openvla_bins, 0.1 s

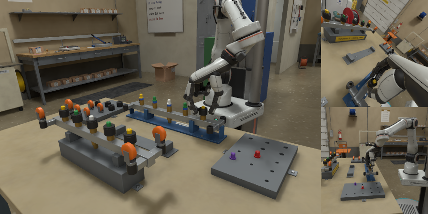R 160 7 842, 3 95 32, -94 -8 33, 36, tips 21 38 176, 34 95 178, 9 95 178, -14 57 93, -31 55 84. Base. Camera 402, -5 -94 -33

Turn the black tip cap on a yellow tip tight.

128 128 128 126 94 115 69 128 128 128 128 128 128 128 128 128 128 128 128 128 128 128 128 128 128
